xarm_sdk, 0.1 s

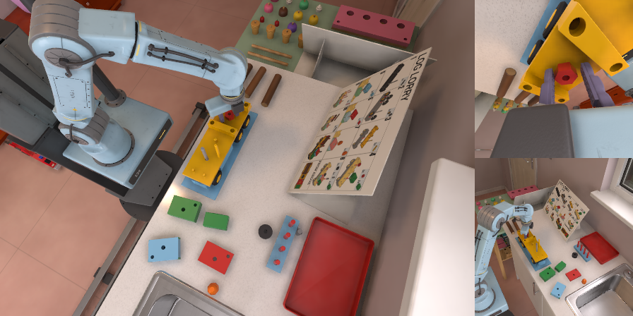R 482 217 90, 0 -1 -100, -66 -76 1, 38. Base. Camera 709 -151 769, -21 32 -92, 90 42 -6
arm.set_servo_cartesian([481.5, 217.1, 90.2, 179.6, -0.3, -40.9])
arm.set_gripper_position(447)
base.move(0.0, 0.0, 0.0)

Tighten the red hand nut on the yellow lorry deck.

arm.set_servo_cartesian([474.0, 221.3, 90.1, 179.6, -0.3, -13.4])
base.move(0.0, 0.2, 0.0)
